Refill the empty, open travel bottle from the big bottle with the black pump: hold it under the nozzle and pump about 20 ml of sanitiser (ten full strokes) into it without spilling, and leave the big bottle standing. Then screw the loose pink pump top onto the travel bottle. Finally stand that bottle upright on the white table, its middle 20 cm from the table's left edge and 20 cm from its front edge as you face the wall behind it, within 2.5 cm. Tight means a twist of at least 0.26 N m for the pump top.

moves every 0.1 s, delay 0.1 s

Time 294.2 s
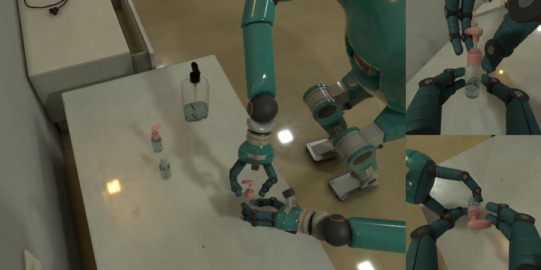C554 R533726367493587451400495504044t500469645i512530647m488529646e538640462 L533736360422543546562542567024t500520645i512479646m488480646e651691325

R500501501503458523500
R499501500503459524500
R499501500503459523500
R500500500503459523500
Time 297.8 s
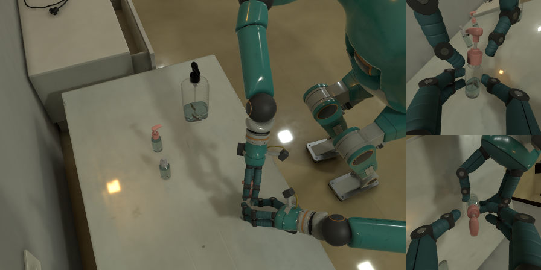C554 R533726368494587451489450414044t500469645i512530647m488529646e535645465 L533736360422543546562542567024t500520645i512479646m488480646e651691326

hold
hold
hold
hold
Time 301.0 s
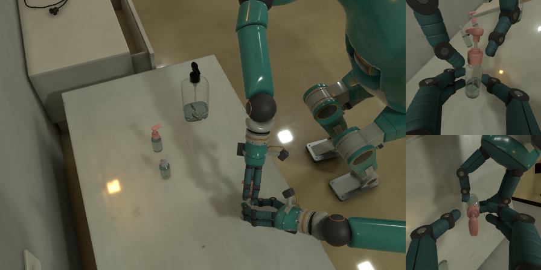C554 R533726368494587451489450414044t500469645i512530647m488529646e535645465 L533736360422543546562542567024t500521645i512480646m488480646e651691326

hold
hold
hold
hold
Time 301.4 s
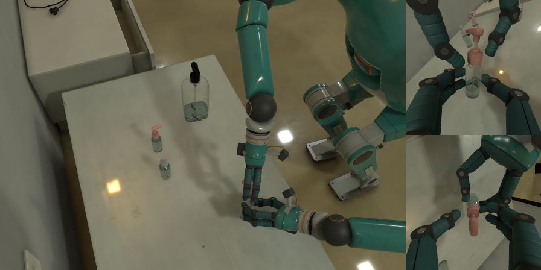C554 R533726368494587451489450414044t500469645i512530647m488529646e535645465 L533736360422543546562542567024t500521645i512480646m488480646e651691326

hold
hold
hold
hold
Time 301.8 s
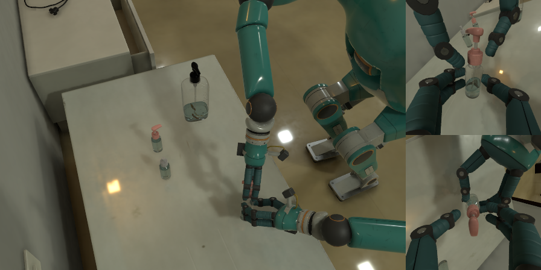C554 R533726368494587451489450414044t500469645i512530647m488529646e535645465 L533736360422543546562542567024t500521645i512480646m488480646e651691326

hold
hold
hold
hold
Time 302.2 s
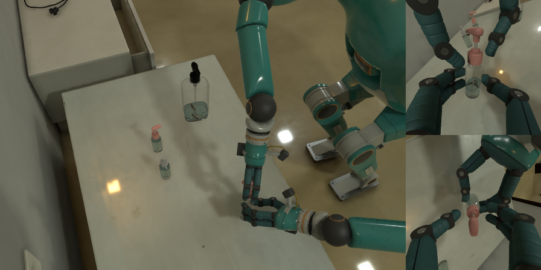C554 R533726368494587451489450414044t500469645i512530647m488529646e535645465 L533736360422543546562542567024t500521645i512480646m488480646e651691326

hold
hold
hold
hold
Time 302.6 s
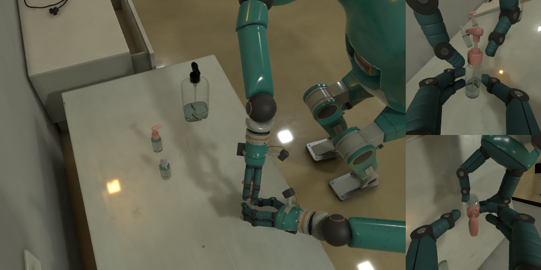C554 R533726368494587451489450414044t500469645i512530647m488529646e535645465 L533736360422543546562542567024t500521645i512480646m488480646e651691326

hold
hold
hold
hold
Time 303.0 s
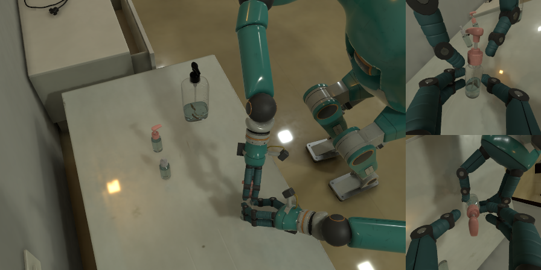C554 R533726368494587451489450414044t500469645i512530647m488529646e535645465 L533736360422543546562542567024t500521645i512480646m488480646e651691326

hold
hold
hold
hold
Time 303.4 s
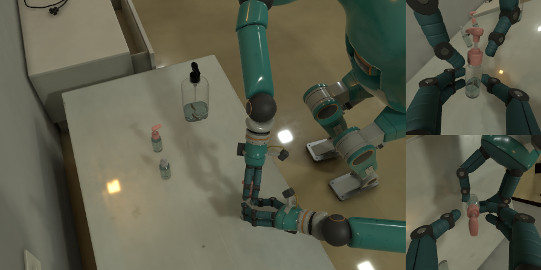C554 R533726368494587451489450414044t500469645i512530647m488529646e535645465 L533736360422543546562542567024t500521645i512480646m488480646e651691326

hold
hold
hold
hold
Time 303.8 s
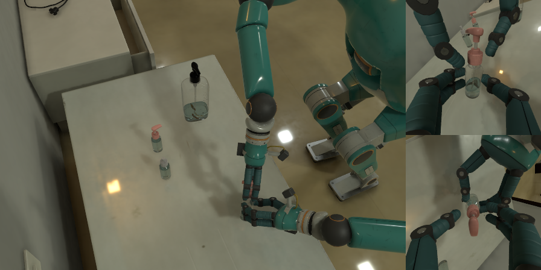C554 R533726368494587451489450414044t500469645i512530647m488529646e535645465 L533736360422543546562542567024t500521645i512480646m488480646e651691326

hold
hold
hold
hold
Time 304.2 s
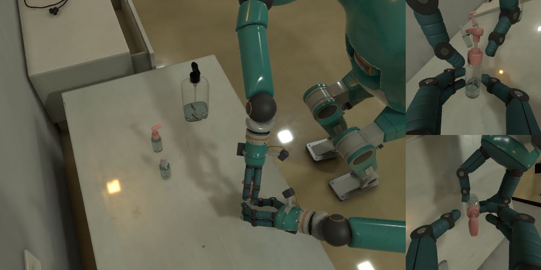C554 R533726368494587451489450414044t500469645i512530647m488529646e535645465 L533736360422543546562542567024t500521645i512480646m488480646e651691326

hold
hold
hold
hold
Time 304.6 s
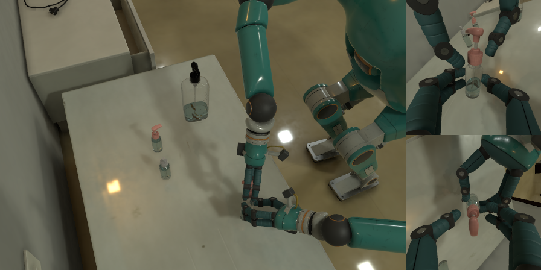C554 R533726368494587451489450414044t500469645i512530647m488529646e535645465 L533736360422543546562542567024t500521645i512480646m488480646e651691326

hold
hold
hold
hold
